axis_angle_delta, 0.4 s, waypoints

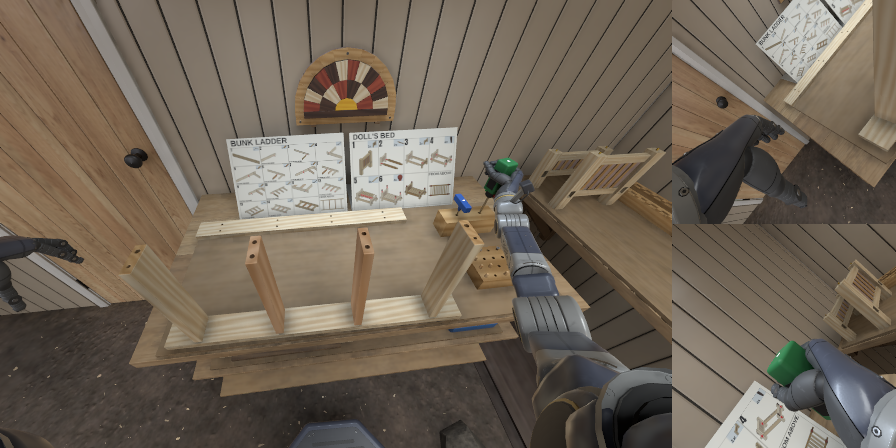R 761 -543 1071, 95 31 9, 29 -95 14, 0, tips 19 35 124, 21 48 114, 4 35 105, -10 37 108, -24 53 105. L 420 548 1063, 0 0 -100, -95 30 0, 94, tips 15 8 124, 21 -102 126, 4 -101 125, -12 -102 121, -28 -100 105. Base. Head -4 45. Camera 116 -6 1486, 70 -5 -71, -7 -100 0

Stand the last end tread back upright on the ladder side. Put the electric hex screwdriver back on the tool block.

right position: 0.0 0.0 -0.7; rotation: -0.41 0.91 0.00 0.3; thumb: -0.4 1.9 -0.6; index: -0.2 -1.4 -0.8; middle: 0.0 -0.2 -0.1; ring: -0.1 -0.5 -0.3; little: 0.2 -0.4 -0.2
left position: 0.0 0.0 0.0; gripper: 9.4; thumb: 0.0 0.0 0.0; index: 0.0 0.0 0.0; middle: 0.0 0.0 0.0; ring: 0.0 0.0 0.0; little: 0.0 -0.1 0.0
base: 0.0 0.0 0.0
